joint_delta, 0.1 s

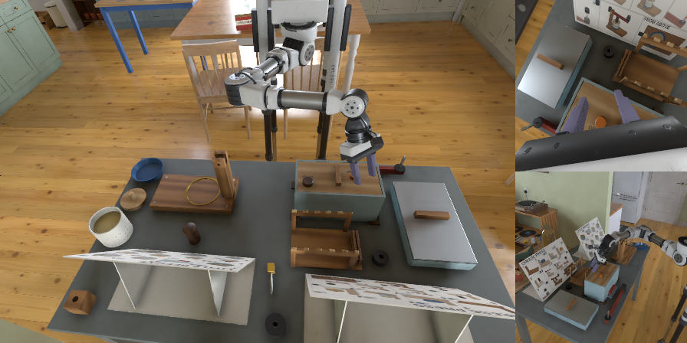R joints 34 92 -83 109 -101 76 37, 760 221 206, 34 26 -91, 62 -78 1, 48. Torso joints 672. Base. Camera 1338 29 848, -66 -15 -74, -14 99 -8

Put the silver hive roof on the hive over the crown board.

R450492503450525481402500 B500500500
